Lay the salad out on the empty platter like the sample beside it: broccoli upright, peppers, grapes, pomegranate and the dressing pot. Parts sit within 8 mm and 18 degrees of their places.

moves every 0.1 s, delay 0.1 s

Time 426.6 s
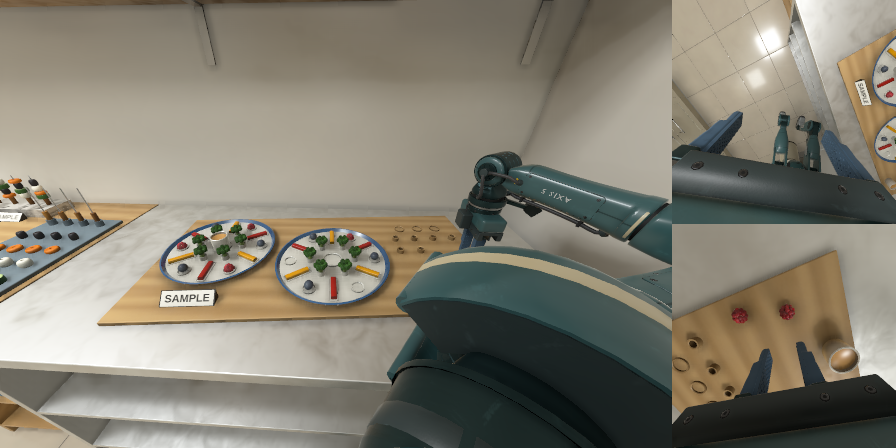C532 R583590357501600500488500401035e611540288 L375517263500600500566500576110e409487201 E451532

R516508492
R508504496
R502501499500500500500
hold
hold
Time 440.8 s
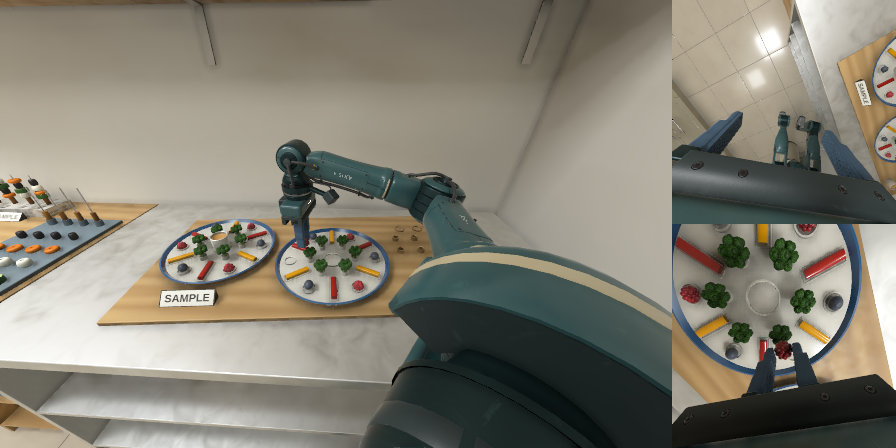C532 R477585367501600500480500402024e550548350 L375517263500600500566500576110e409487201 E451532

R479505499
R491503500
hold
R500500500
hold
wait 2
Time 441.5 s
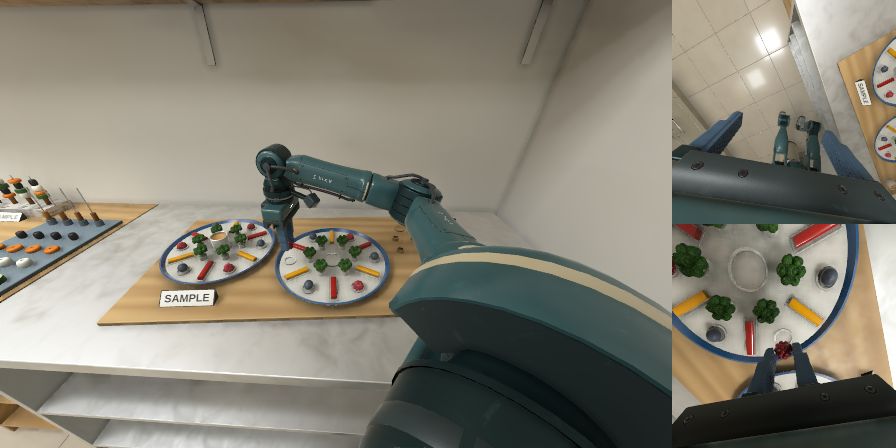C532 R469587367501600499481500402024e540550352 L375517263500600500566500576110e409487201 E451532

R501507500
R501516500
R500522500
R500524500
R500520500
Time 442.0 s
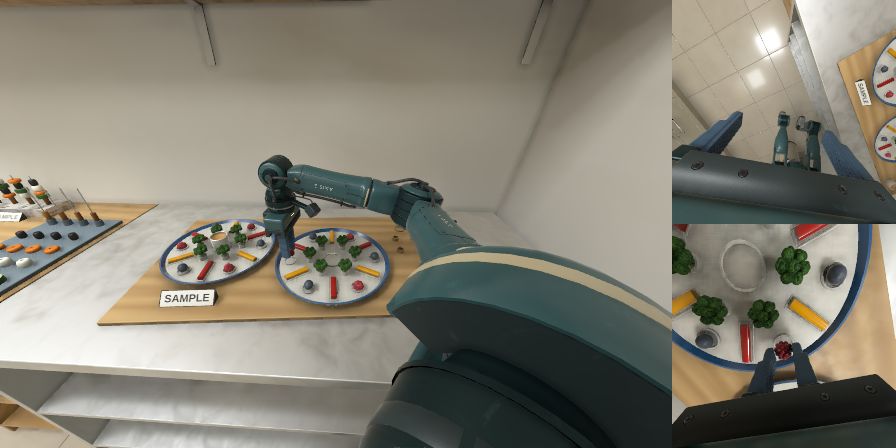C532 R469594367501600499481500402024e541552351 L375517263500600500566500576110e409487201 E451532

R501513500
hold
hold
hold
R500500500500500500500
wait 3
R500500500500500500532
hold
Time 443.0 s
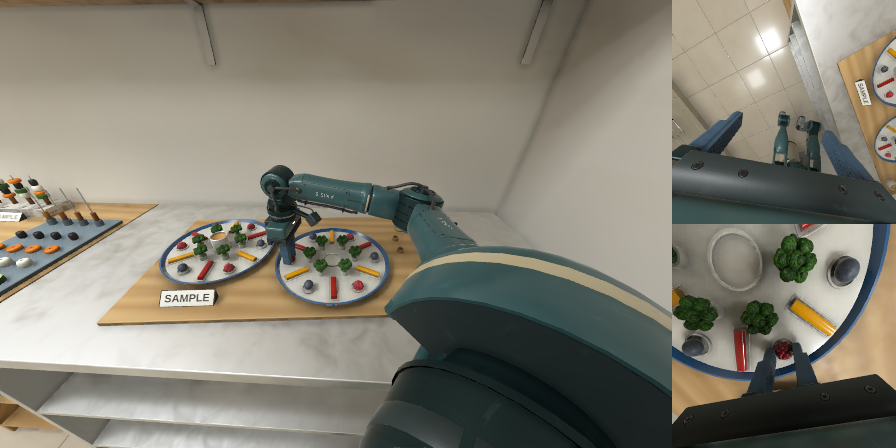C532 R469598367500600500481500402024e542554351 L375517263500600500566500576110e409487201 E451532

hold
hold
hold
hold
R500497500
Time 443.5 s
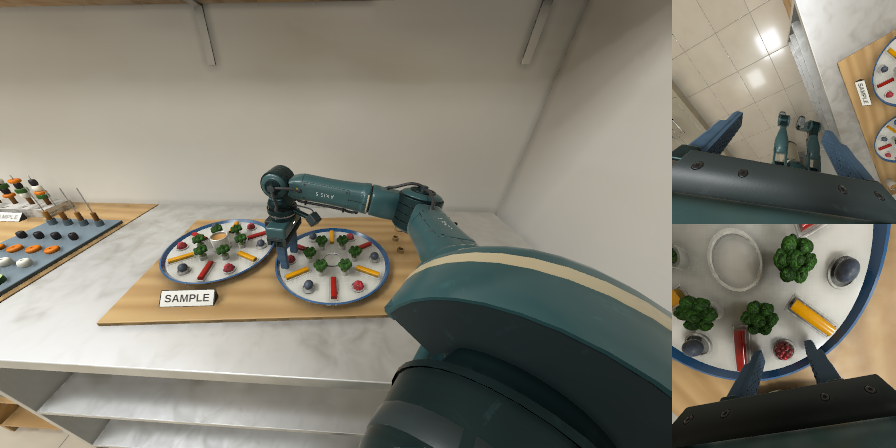C532 R469598367500600500481500402056e542554351 L375517263500600500566500576110e409487201 E451532

R500490500
R503481499
R508474497
R519473495
R535482490
